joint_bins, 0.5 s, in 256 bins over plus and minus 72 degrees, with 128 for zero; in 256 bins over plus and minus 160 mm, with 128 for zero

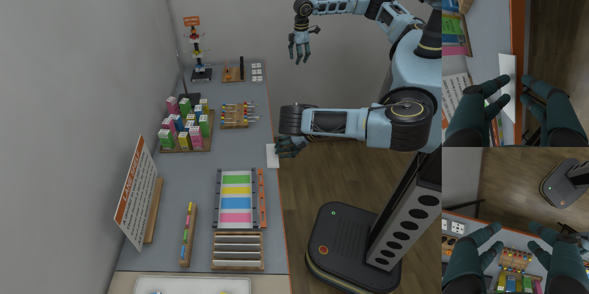R joints 108 65 -101 98 -82 94 80, 480 -335 1056, 0 0 -100, -68 73 0, 41, tips 19 -29 131, 19 29 131, -19 29 131, -19 -29 131. L joints 77 -1 -129 98 -145 94 -36, 427 40 810, 70 31 -64, -59 -25 -76, 16, tips 18 16 131, 19 -16 131, -19 -16 131, -19 16 131. Torso joints 725. Base. Camera 184 827 1656, 41 -59 -70, -87 -47 -12

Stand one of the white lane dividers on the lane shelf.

128 128 128 128 128 128 128 96 128 128 128 128 128 128 128 128 128 128 128 128 129 130 128 126 128 125 126 38 128 128 128 128 128 128 128 128 128 128 128 128 128 128 128 128
